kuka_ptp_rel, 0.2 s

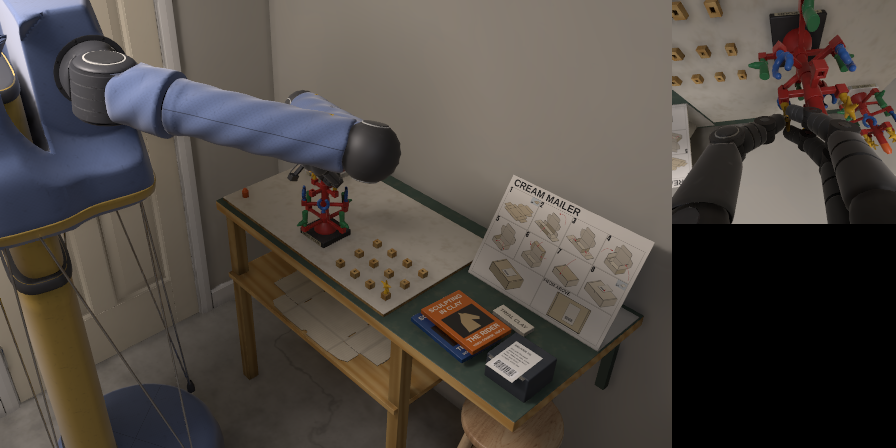R joints 82 50 -105 133 -54 -51 64, 665 -152 229, 59 17 -79, -10 98 14, 0, tips 0 -9 176, 15 11 178, -15 10 177. Torso joints 894. Base. Camera -224 -1682 1300, 42 71 -57, 86 -51 -1

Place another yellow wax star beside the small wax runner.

PTP_REL {A1 -0.67, A2 0.09, A3 -0.03, A4 -0.42, A5 1.01, A6 -0.31, A7 -1.16}
GRIP(0.3)
SET_thumb({thumb_x 0.0, thumb_y -1.1, thumb_z 0.3})
